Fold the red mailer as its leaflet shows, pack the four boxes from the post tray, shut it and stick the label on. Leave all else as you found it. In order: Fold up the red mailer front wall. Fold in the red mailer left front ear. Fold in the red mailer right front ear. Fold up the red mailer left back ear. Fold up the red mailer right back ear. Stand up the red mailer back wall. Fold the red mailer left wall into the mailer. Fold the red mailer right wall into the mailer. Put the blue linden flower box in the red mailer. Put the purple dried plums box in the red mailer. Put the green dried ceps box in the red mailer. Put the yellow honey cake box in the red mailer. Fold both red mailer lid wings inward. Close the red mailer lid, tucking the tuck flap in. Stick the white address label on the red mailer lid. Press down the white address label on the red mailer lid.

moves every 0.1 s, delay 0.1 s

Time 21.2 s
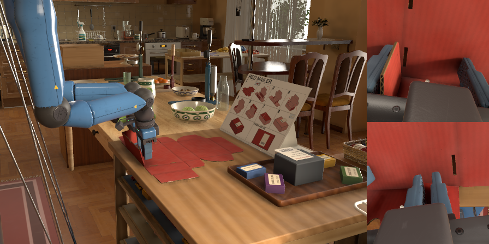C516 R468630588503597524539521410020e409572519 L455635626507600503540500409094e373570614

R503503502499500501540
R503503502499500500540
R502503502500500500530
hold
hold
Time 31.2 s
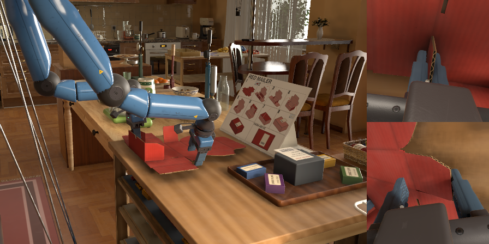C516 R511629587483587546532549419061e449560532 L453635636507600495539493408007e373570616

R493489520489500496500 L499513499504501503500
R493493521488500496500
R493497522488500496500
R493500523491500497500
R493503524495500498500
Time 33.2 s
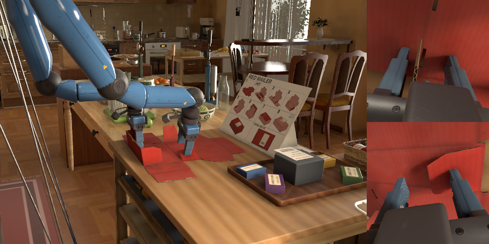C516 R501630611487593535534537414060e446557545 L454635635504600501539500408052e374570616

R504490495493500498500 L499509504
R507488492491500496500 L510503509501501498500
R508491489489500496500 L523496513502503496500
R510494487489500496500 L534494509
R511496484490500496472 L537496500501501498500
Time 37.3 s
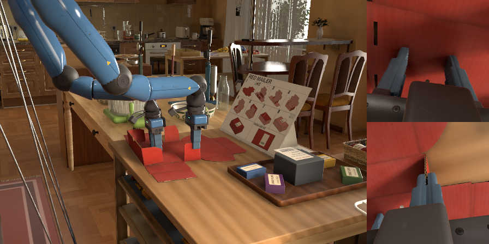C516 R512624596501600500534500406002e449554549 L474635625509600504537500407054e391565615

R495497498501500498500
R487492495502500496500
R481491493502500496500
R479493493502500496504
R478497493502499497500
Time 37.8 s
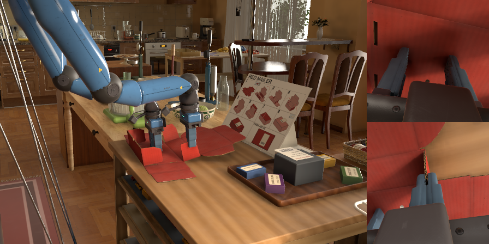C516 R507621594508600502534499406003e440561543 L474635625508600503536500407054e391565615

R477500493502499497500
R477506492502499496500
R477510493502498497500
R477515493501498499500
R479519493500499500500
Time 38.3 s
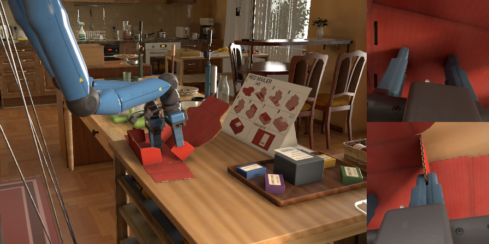C516 R496620590520598507533500406003e425568533 L474635624508600503536500407054e391565615

R480523494
R484525495
R491524497
R496523499
R500520500
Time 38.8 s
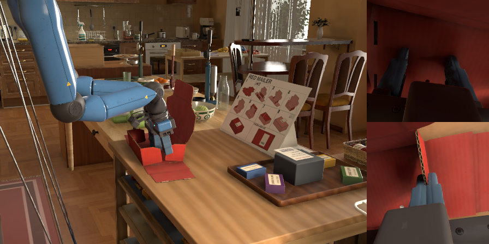C516 R487626587523597508533500406003e417571527 L474635624509599504536500407054e391564615

hold
hold
R506515502
R506514502
hold
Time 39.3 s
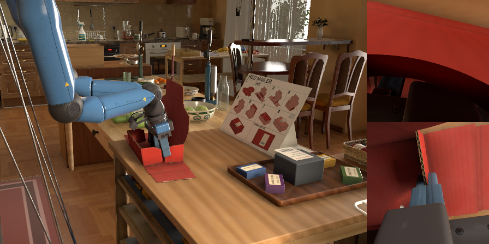C516 R486628587522597508533500406003e417571527 L474635624510599504537500407054e391565615

hold
R506513502499499502490 L495493499499502502500
L493470501499504501460
L493455508501502496460
L483456514502501493460
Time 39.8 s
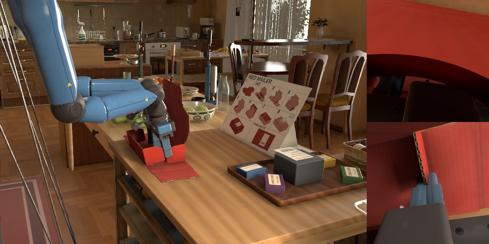C516 R487629587521597508534500406003e417571527 L472628624509600503534500406055e388566614

L478468526500500492460
L478482538497500493465
L481493547494500495500
R499510498499500502500 L484500550491500497500
R500507499498500505500 L486505550489500499500
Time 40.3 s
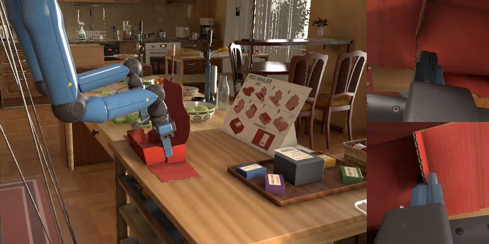C516 R487629587521597508534500406002e418571528 L462613640522597500533492406000e374570617

R500503499498500507500 L486508549488501500500
R501501499499500508500 L486510548488501500500
R501501499501500508500 L486511548488500500500
R501501499503500507500 L484512548490500499500
R501502498504500506500 L483512544493500497500
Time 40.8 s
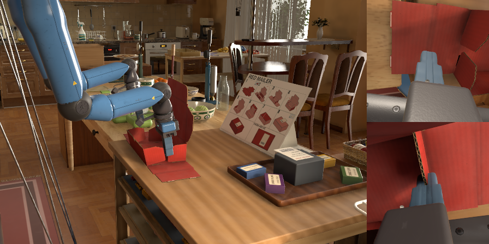C516 R488627587511599507534503406002e421570530 L454616668524594477532470410000e378567631

R501502497505500506500 L489509527496500498500
R501502496505500505500
R501503497503500503500
R500503498
hold
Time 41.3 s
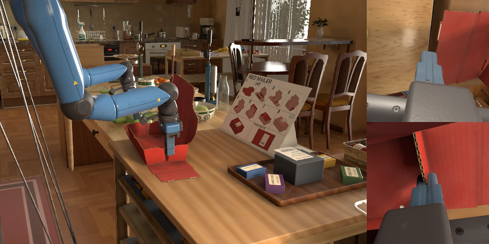C516 R489627587503599515534513407002e423570529 L449619680526592469531462413000e380564639

hold
R500503500500500501500 L500511500499499500500
L501520499497499499500
L501523498497499499500
L502521496497498499500
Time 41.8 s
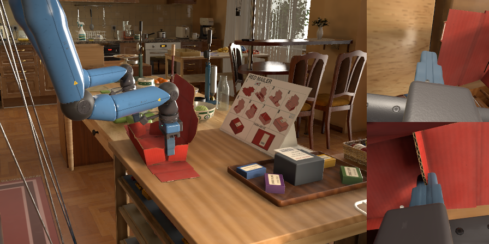C516 R489626586503599515534513407002e423569529 L449623680527591468532460414000e380564639

L505513488495499498500
R499504500 L509504480493500497500
R499504500498500499500 L510499475492500497500
R498505501497500498500 L510496474492500497500
R497505504497499499500 L511493473491500496500
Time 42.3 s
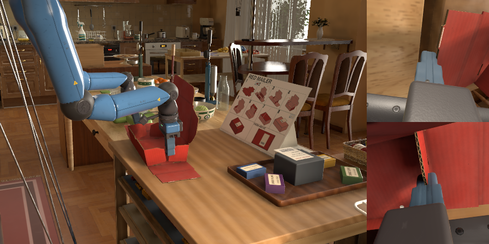C516 R489627586505599512533510406003e423569530 L452628672531586459531450419000e381564639

R498505503497499498500 L510489475491500496500
R498505503497499498500 L508486479492501497500
R497505504497499499500 L507484482493501497540
L505490488494500498540
L502498496496500499540
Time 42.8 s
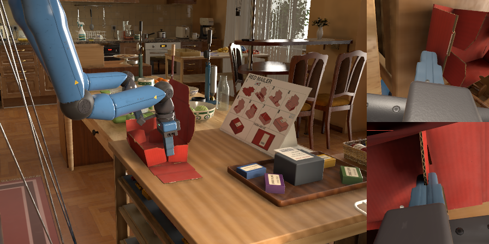C516 R488627587511599504533500406003e422569531 L457620660536577447528437427000e380565636

R499504501500498501500 L501501500497500499540
L502501499498500499540
L506502488497500499527
L511502477497500498500
L513503472497500499500
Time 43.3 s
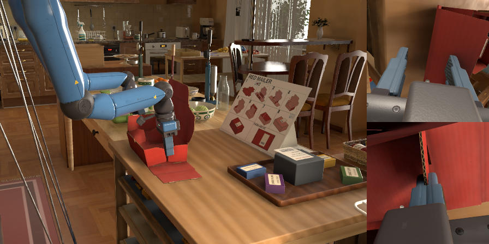C516 R488627587511599504533500406003e422569531 L458619657537573442526432432060e380565636

L513503471497500499500
L514502472
L513502474501500500500
L511504478505500502500
L509505484510499503500
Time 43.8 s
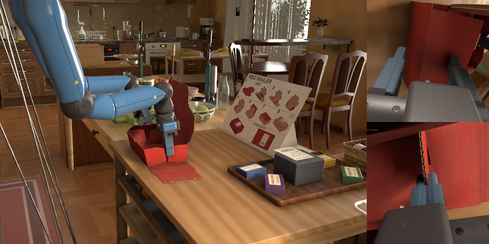C516 R488627587511599504534500406003e422569531 L465619642538570440525430434061e379567630

L506507492515499505500
L503510498518499506500
L502512500520499506500
L502515501521499506500
L501519502522498506500
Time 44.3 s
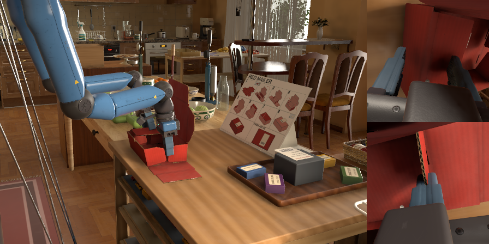C516 R488627587511599504534500406002e423569532 L467621638532587463531453417061e378568623

L500522504522498505500
L499527507523498502500
L499533510523497500460
R503504503500500501500 L503505502498500501500
hold
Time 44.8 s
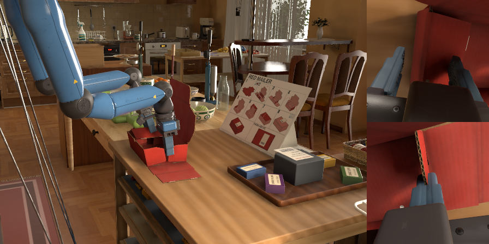C516 R488627587512599504534500406002e423569532 L468620638533594495533484407064e374570617

R504503503 L506508505500500502509
hold
hold
hold
hold
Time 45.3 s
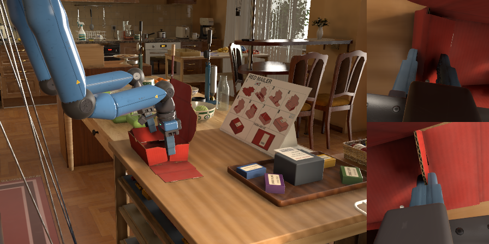C516 R489627588511599504533500406002e423569532 L469621639530594487533477408038e376569619

hold
hold
R500504500500500500524
hold
hold
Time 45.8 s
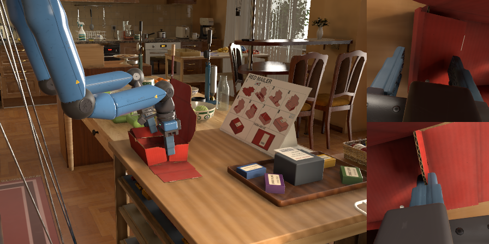C516 R489627588511599504533500406002e423569532 L469621639530595487533477408064e376569619

hold
L500502501
hold
R499496500
R498480499
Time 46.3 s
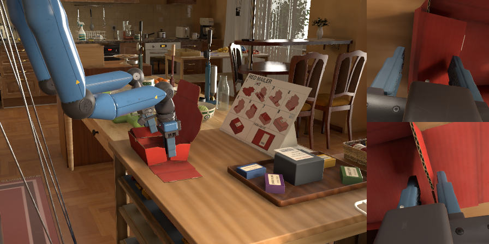C516 R489628588511599504534500406026e423569532 L469621639530595487533477408064e376569619

R497471499499496500500
R496477498498482500500
R494487496497470500500
R493492494496466500500
R494494493496466500500
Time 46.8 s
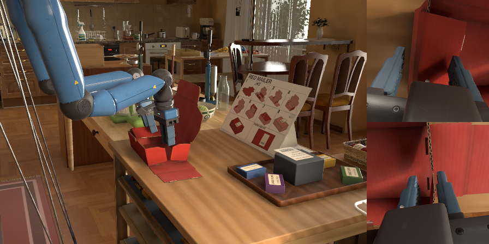C516 R487616586510599504556498417026e422569531 L469621639530595487533477408064e376569619

R494496494496466500500
R496498496496465501540
R498500498496465502540
R501502500497466502540
R503503501497466502540
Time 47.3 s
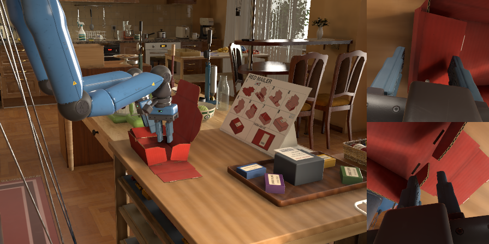C516 R484613584506600503595495471026e421570530 L469621639530595487533477408064e376569619

R505503502497465503540
R507504503498465503528
R507505503498470502500
R504503501498484501500
hold
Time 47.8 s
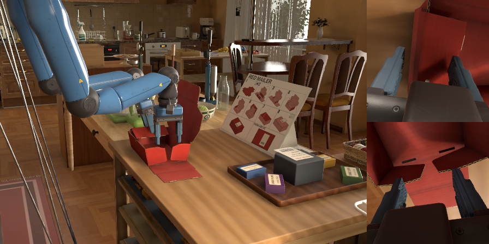C516 R487615585500600500594500534068e426568533 L469621639530595487533477408063e376569619

R500501500500500500500
hold
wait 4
R499501501
R498500501
R498500501
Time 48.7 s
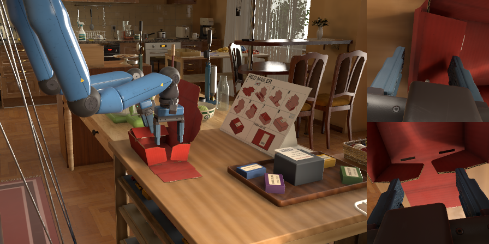C516 R487615585500600499593500537075e427568534 L469621639530595487533477408063e376569619

hold
hold
R500504500500500500507
R500506501
R499506501
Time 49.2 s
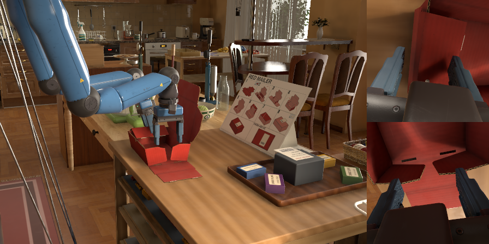C516 R487616585500600499593500537075e427568534 L469621639530595487533477408063e376569619

R499506501
R499507500
R500507500
R500507500
R500509500500500500474
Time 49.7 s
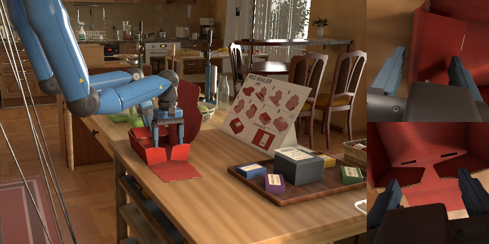C516 R487618585500600500593500537081e426568534 L468621639530595487533477408063e376569619

R500510500
R500511500
R500512499
R500512499
R500510500
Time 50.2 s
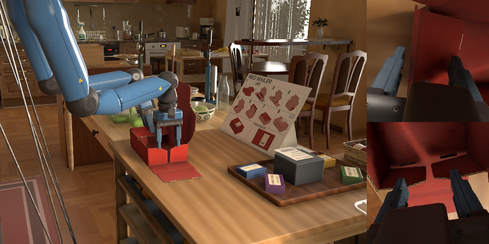C516 R487619585501600500593499537055e426568534 L468622639530595487533477408063e376569619

R500509500
hold
R500510499
hold
hold
L501507498497498502497
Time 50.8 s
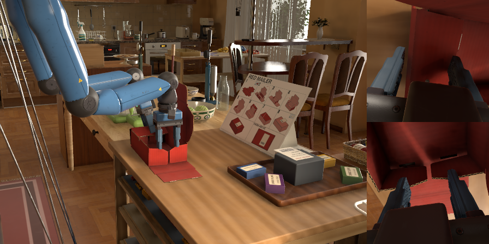C516 R487620585501600500593499537054e426568534 L468621639530595487533477408063e376569619

L501513497495496503500
L501516501501497502500
L500518505509499501500
L500519507515499500500
L499522509518498499460
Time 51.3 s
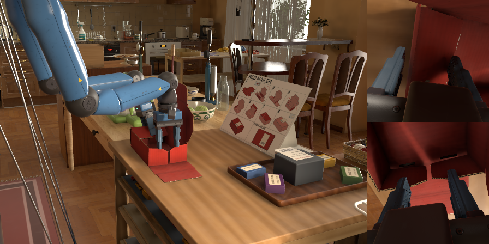C516 R487620585501600500593499537054e426568534 L468624638529595489536478409062e376569619

L500524510516498498460
R505504504500500500500 L503504501497501501464
R505504505
R504505504
L501503499
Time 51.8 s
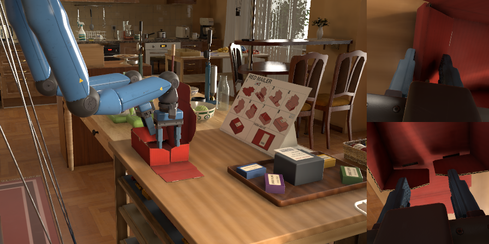C516 R488619586500600500593500537054e427568534 L469624639532595494536482408029e374570617

hold
hold
hold
R500506500 L502502501500500500513
R500507501 L501502501501500500500
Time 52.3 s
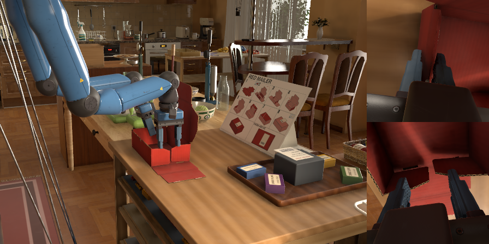C516 R488619586501600500593499537055e427568534 L469624638531595496536485408020e374570617

R500508500 L502505502506499497500
R500509499 L503509503511498493500
L502511503514498492500
L502511504514498492500
L503510505514498492500
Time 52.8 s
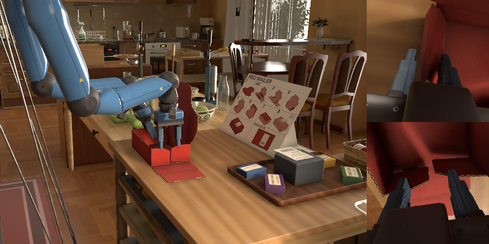C516 R488619586501600501593498537054e427568534 L469627639539592511537495407033e369571615

L503509505513498493486
L502507503509499496500
L501505502505499499500
L500504503503500501500
hold
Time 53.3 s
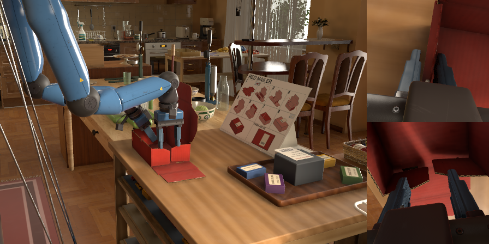C516 R488619586501600501593499537054e427568534 L470630641547583529540509409020e364572613

L500503503501500501500
L500503502501500501494
hold
L500503502
L500507502
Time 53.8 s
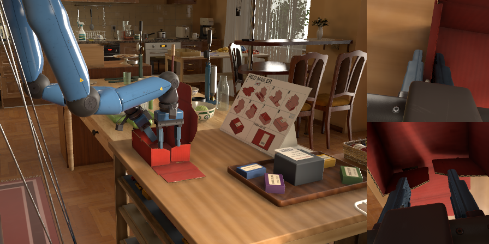C516 R488619586501600501593499537054e427568534 L470630641547583529539510409017e364572612

L500511502500499501497
L500514502500499501506
L500516502
L500517502
L500518502502500502500
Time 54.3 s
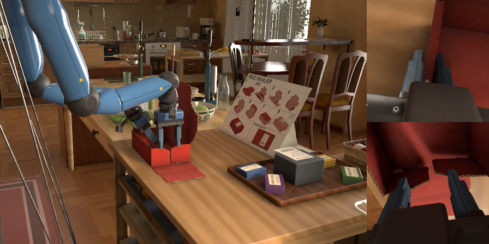C516 R488619586502600501593498537054e427568534 L470631641547583529540509409017e365571613

L500519502503500501500
L500519502
L500519503
L500519503502500500510
L500519502502500500506
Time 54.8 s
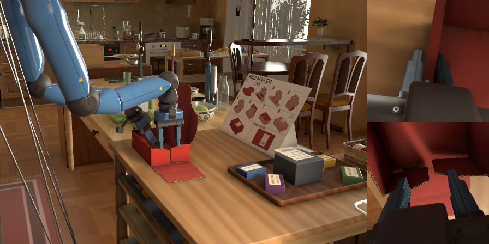C516 R488619586502600501593498537054e427568534 L470633641546584530540511409018e366571613

hold
L500518502
hold
hold
hold
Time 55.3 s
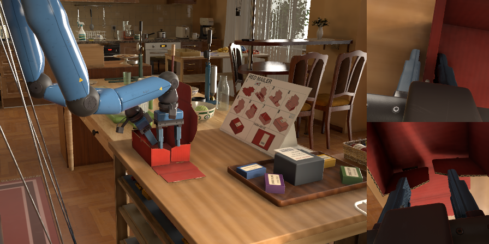C516 R488619586502600501593498537054e427568534 L470633641544585530539511409024e366571613

hold
R499497497501508501500 L501508502501500497500
R499487495503517501460 L501500501499500496476
R502486491505524500460 L502499499495500495500
R503492484505529500460 L503500497493500494500
R504496481506531500460 L501501498495500495500
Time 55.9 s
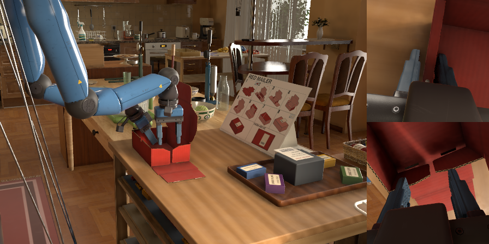C516 R488615583502600505599498515055e425569531 L470632641547585525539506408024e365572613

R505499479506532500500
R506501479506531503460
R508502481507530505468
R511504481507530507500
R513505480508530508500
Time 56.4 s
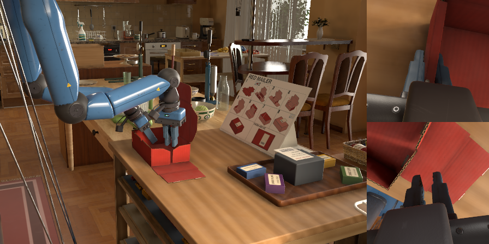C516 R491613572504599515590503456015e420571524 L470632641550584522540500408014e363572613

R515505481508529508500 L500502500498500499500
R516506480507529508500 L500502501496500498500
R517507477508528508500 L500502501495500498500
R518508473508525508500 L500502501495500498500
R519512465508514507500 L500502501495500498500
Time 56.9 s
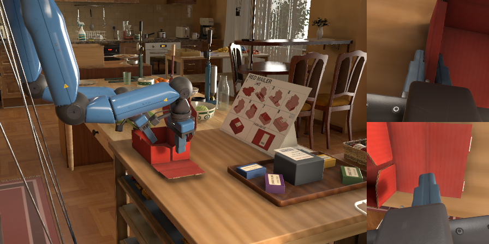C516 R499616561501596529550525417000e422570521 L470632641552584517539495408014e363572613

R518515460508504504500 L500501501496499498500
R512510473505500502500
L501502500499500499500
R500501500
hold
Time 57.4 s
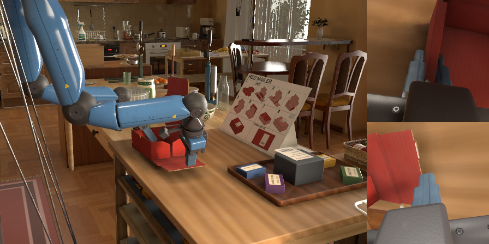C516 R506620546497592540537538415000e428569518 L470632641554583513540489409014e362572613

hold
hold
R500511500501501500500
R499521501503501501500
R498523501503500501500
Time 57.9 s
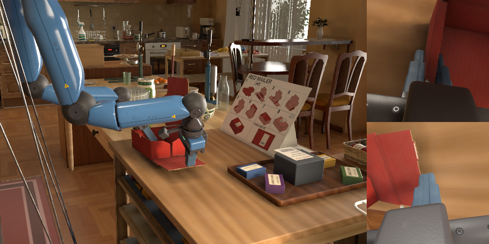C516 R506622546498592540536538415000e427569518 L470632641554583513540488409014e362572613

R498520502503500501500
R494513511505500502500
R491504521507500503500 L500502500500500500500
R489499525508500504500 L500502500502500501500
R489495526508500504500 L501502498503500501500
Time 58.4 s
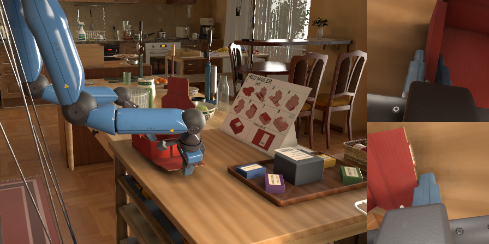C516 R503630551495587548534547419000e427569518 L470632641554583513540489409014e362572613

R488493527508500504500 L502502495502500501500
R489489524509500503500 L502502496502500501500
R490486521508500503500 L502502497503501501500
R491484519508500503540 L502502496502501501500
R495490511506500503540 L501502497501500501500
